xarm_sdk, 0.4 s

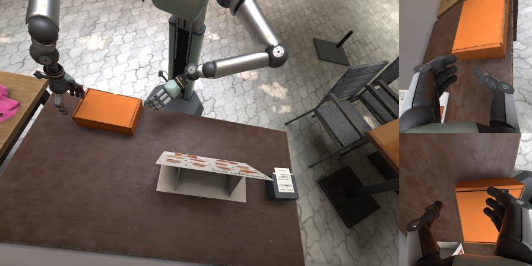R 699 -198 151, 10 2 -99, -97 -22 -10, 86, tips 0 -56 145, 23 48 147, 0 48 147, -23 45 146. L 532 106 141, 67 -51 -54, -73 -31 -62, 32, tips 0 25 145, 23 -25 147, 0 -24 147, -23 -24 147. Base. Camera 999 395 883, -49 -4 -87, -36 92 16
right.set_servo_cartesian([698.6, -198.3, 150.7, -174.0, -0.4, -77.1])
right.set_gripper_position(578)
right.move_thumb(0.0, -55.6, 145.2)
right.move_index(23.0, 47.9, 146.6)
right.move_middle(0.0, 47.8, 146.6)
right.move_ring(-23.0, 44.8, 146.3)
left.set_servo_cartesian([532.1, 106.3, 140.7, -131.3, -35.0, -100.4])
left.set_gripper_position(213)
left.move_thumb(0.0, 25.1, 144.6)
left.move_index(23.0, -25.2, 146.7)
left.move_middle(0.0, -24.1, 146.9)
left.move_ring(-23.0, -23.6, 146.9)
base.move(0.0, 0.0, 0.0)

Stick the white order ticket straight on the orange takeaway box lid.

right.set_servo_cartesian([698.6, -198.4, 150.6, -174.0, -0.4, -77.1])
right.set_gripper_position(473)
right.move_thumb(0.0, -47.0, 145.2)
right.move_index(23.0, 40.0, 146.6)
right.move_middle(0.0, 39.9, 146.6)
right.move_ring(-23.0, 36.5, 146.3)
left.set_servo_cartesian([537.6, 196.6, 119.5, -128.7, -30.7, -95.8])
left.set_gripper_position(183)
left.move_thumb(0.0, 24.0, 145.5)
left.move_index(23.0, -22.4, 146.5)
left.move_middle(0.0, -22.3, 146.8)
left.move_ring(-23.0, -22.6, 145.8)
